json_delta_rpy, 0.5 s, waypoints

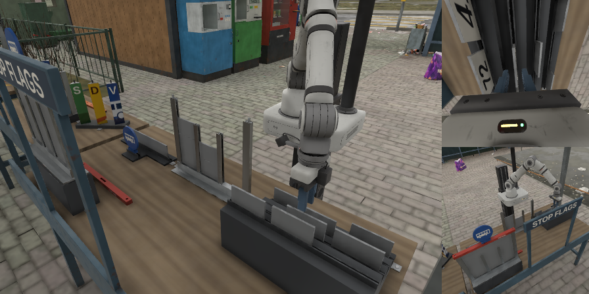R 559 296 946, 1 1 -100, -100 1 -1, 28. Base. Camera 1111 521 1415, -64 -60 -48, -67 74 -3

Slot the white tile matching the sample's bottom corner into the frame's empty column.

{"arm": {"position": {"x": 3.0, "y": 1.2, "z": -33.4}, "rotation": {"roll": 0.2, "pitch": -0.2, "yaw": -0.2}}, "base": {"forward": 0.1, "left": 0.1, "turn_left": 0.0}}
